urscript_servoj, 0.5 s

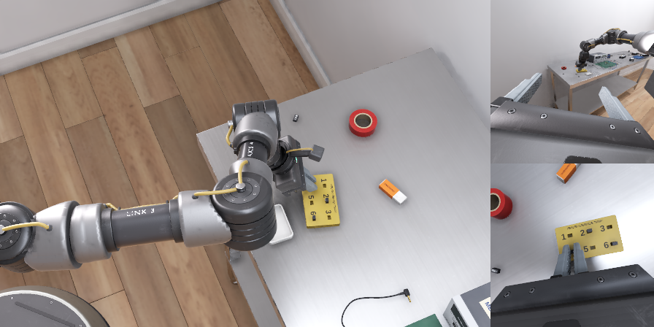R joints 104 67 -122 94 -71 -26 -1, 503 -632 29, 23 -45 -86, -89 -45 0, 8. L joints 50 54 -33 136 -35 8 -104, 432 106 301, 20 -98 -7, -96 -18 -22, 110. Torso joints 699. Camera -301 -853 1550, 45 21 -87, 38 -93 -3
servoj([1.8177, 1.1703, -2.1265, 1.6452, -1.2328, -0.4557, -0.0115]) # right
rq_move(237) # right
servoj([0.8684, 0.9479, -0.5780, 2.3688, -0.6139, 0.1389, -1.8141]) # left
rq_move(0) # left
set_torso([0.699])

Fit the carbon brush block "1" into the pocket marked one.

servoj([1.8671, 1.1714, -2.1534, 1.6433, -1.2468, -0.4352, -0.0192]) # right
rq_move(255) # right
servoj([0.8672, 0.9473, -0.5789, 2.3685, -0.6137, 0.1383, -1.8161]) # left
